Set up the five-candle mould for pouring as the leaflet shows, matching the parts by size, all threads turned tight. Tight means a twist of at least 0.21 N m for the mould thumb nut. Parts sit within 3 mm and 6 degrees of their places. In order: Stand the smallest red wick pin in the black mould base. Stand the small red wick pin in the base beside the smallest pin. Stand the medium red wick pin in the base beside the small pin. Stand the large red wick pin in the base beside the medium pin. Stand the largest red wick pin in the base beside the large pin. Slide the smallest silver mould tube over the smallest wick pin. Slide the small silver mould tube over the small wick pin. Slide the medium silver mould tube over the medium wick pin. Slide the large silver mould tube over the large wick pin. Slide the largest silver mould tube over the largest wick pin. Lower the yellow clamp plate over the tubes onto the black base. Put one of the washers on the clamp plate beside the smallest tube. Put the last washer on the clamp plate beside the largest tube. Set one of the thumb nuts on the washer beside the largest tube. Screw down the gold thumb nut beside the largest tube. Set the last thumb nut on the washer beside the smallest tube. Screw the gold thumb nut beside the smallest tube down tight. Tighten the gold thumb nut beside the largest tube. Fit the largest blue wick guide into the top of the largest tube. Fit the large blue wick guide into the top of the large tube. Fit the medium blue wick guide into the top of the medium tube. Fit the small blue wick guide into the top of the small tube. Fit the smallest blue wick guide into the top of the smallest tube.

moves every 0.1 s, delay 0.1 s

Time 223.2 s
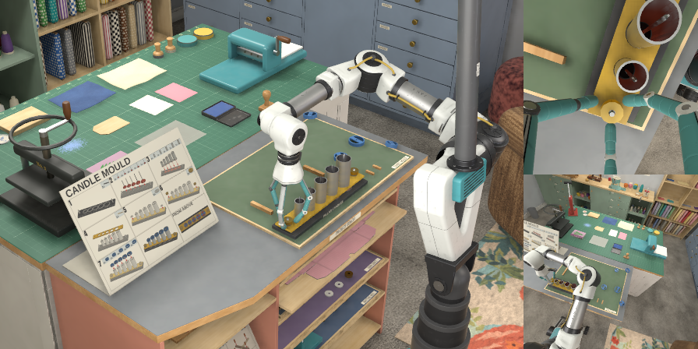C533 R521835713500600500568500426038t500474699i522512699m478512699e580750778

hold
hold
hold
Rt500502500i498499500m502499500
Rt500504500i496498500m504498500
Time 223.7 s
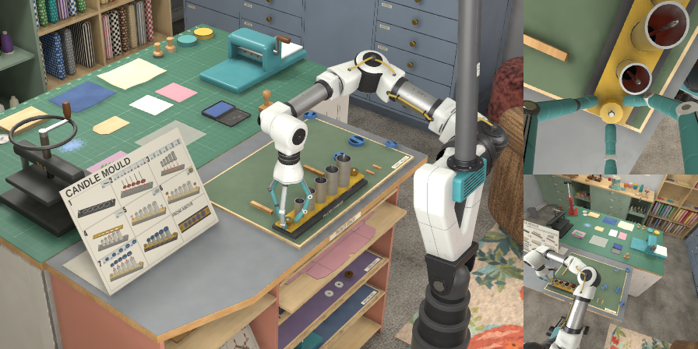C533 R521835713500600500570500429038t500474699i522512699m478513699e581750778

hold
Rt500504500i496498500m504498500
Rt500504500i496498500m504498500
R501499498500501500500i496498500m504498500
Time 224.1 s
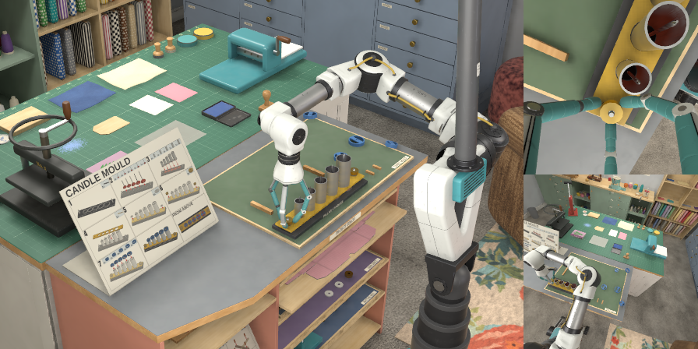C533 R521835713500600500570500429028t500480699i518510699m482510699e581750778

R501499498500507500500t500504501i501500500m499500500
R500499498500513500500t500503499i494497498m506497498
R500500499500518500500t500513495i481490493m518490493
R500500498500519500500t500522491i469484487m529483487
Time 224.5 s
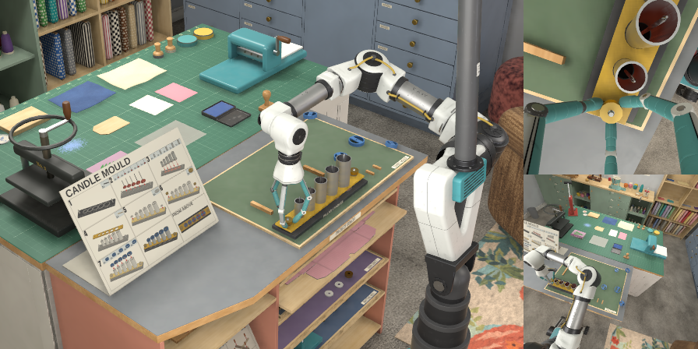C533 R521835713500600500563500422025t500482699i518509699m484510699e581750778

R500499499500520500500t500524490i466483484m531480485
R500499498500520500500t500523491i466485485
R500499498501520500500m531479485
R500499498501519500500i466486485
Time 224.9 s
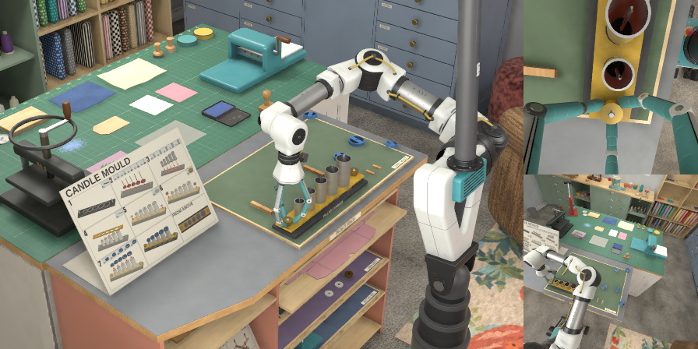C533 R521835713500600500543499410022t500484698i516507699m485510699e581749778

R500499498500519500500
R500499498500519500500
R500499498500520500500
R500499498500520500500i465487485m530478485
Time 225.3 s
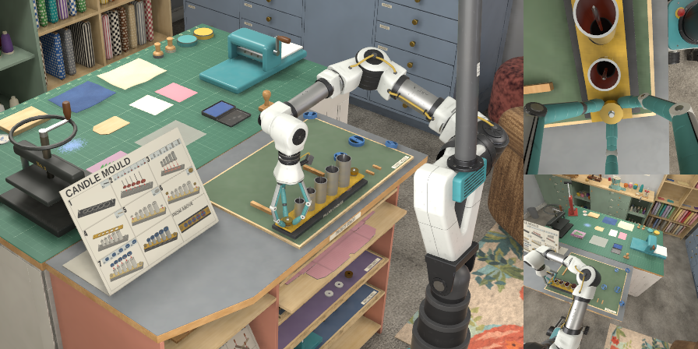C533 R522835713500600500521500402022t500484698i516507699m485510699e581747777

R500498498500520500500
R500498498500518500500
R499499498501513500500
hold
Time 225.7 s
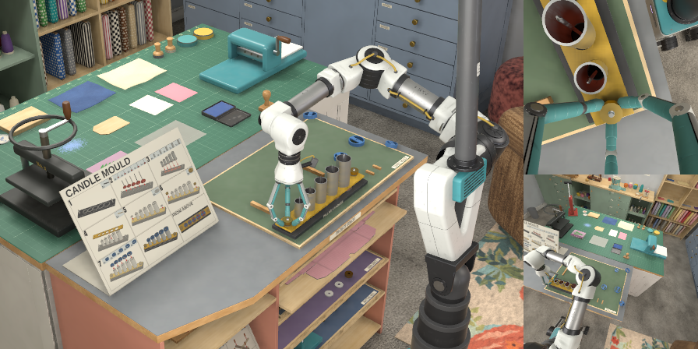C533 R522835713500600500498500400022t500484698i516508699m485510699e581746777

Ri465488485
hold
hold
Rt500511496i482494494m516488494
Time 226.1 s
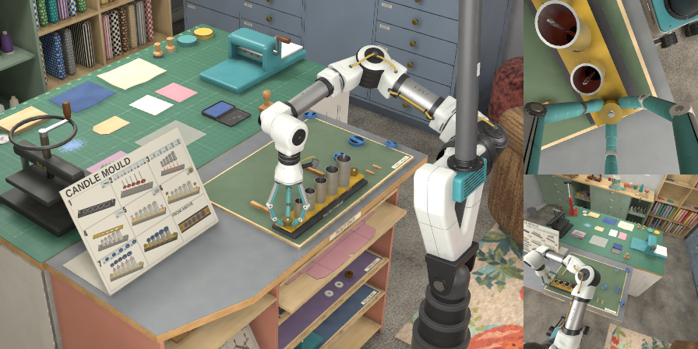C533 R522835713500600500494500400023t500483698i516508699m484510699e581746776

Rt500499500i500499500m501500500
Ri501500500m499501500
R500499499500496500500t500499500i501501500m499501500
R500499499500477500500t500499500i500501500m498501500
R500499499500455500500t500498500i501502500m498501500
R500499499500439500500t500497500i502502500m497502500
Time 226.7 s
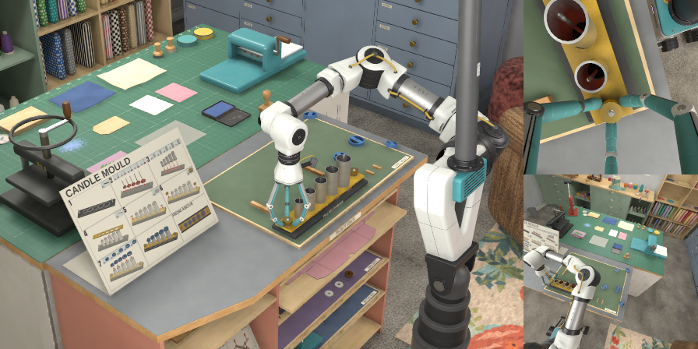C533 R521835713500600500509500400028t500480698i519509699m482511699e581746776

R500499499500437500500
R501499499500454500500t500498500i502502500m498501500
Rt500498501
Rt500498501m499500500
